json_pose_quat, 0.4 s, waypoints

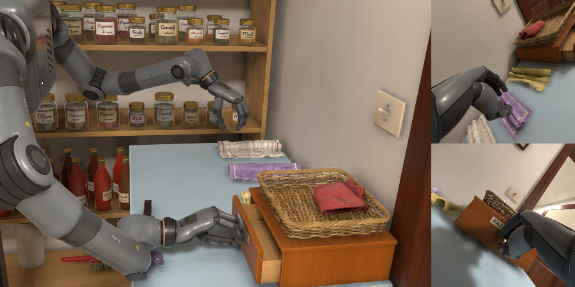R 546 -255 45, 78 2 -63, 63 3 78, 9, tips 18 39 121, 25 63 124, 6 66 124, -14 59 121. L 621 150 182, 12 -7 -99, -89 44 -14, 32, tips 17 -22 123, 26 -71 125, 6 -71 124, -15 -71 121. Base. Camera 342 -1144 630, 17 92 -36, 99 -16 4
{"right": {"position": [0.546, -0.255, 0.045], "rotation": [0.301, 0.626, 0.650, 0.307], "gripper": 0.009, "thumb": [0.018, 0.039, 0.121], "index": [0.025, 0.063, 0.124], "middle": [0.006, 0.066, 0.124], "ring": [-0.014, 0.059, 0.121]}, "left": {"position": [0.621, 0.150, 0.182], "rotation": [0.032, -0.524, 0.849, -0.063], "gripper": 0.032, "thumb": [0.017, -0.022, 0.123], "index": [0.026, -0.071, 0.125], "middle": [0.006, -0.071, 0.124], "ring": [-0.015, -0.071, 0.121]}, "base": [0.000, 0.000, 0.000]}

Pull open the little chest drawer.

{"right": {"position": [0.524, -0.257, 0.043], "rotation": [0.300, 0.627, 0.652, 0.303], "gripper": 0.000, "thumb": [0.020, 0.054, 0.115], "index": [0.024, 0.050, 0.120], "middle": [0.006, 0.058, 0.121]}, "left": {"middle": [0.006, -0.071, 0.125], "ring": [-0.015, -0.072, 0.121]}}
